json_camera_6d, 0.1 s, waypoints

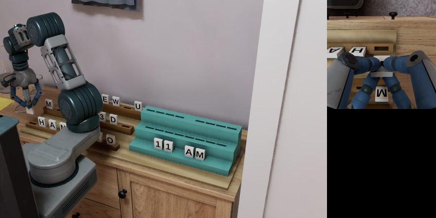R -565 -26 1599, 1 86 51, -36 -48 80, 14, tips 0 -16 157, 18 0 156, 0 17 157, -18 0 157. Base. Camera 917, -1 -86 -51
{"arm": {"position": [-0.565, -0.026, 1.599], "rotation": [-0.935, 0.191, -0.300, -0.355, -0.477, 0.804], "gripper": 0.014, "thumb": [0.000, -0.016, 0.157], "index": [0.018, 0.000, 0.156], "middle": [0.000, 0.017, 0.157], "ring": [-0.018, 0.000, 0.157]}, "base": [0.000, 0.000, 0.000]}

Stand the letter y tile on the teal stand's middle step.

{"arm": {"position": [-0.566, -0.032, 1.596], "rotation": [-0.932, 0.196, -0.306, -0.363, -0.475, 0.801], "gripper": 0.000, "thumb": [0.000, -0.009, 0.154], "index": [0.008, 0.000, 0.151], "middle": [0.000, 0.005, 0.151], "ring": [-0.007, 0.000, 0.151]}, "base": [0.001, 0.000, 0.000]}
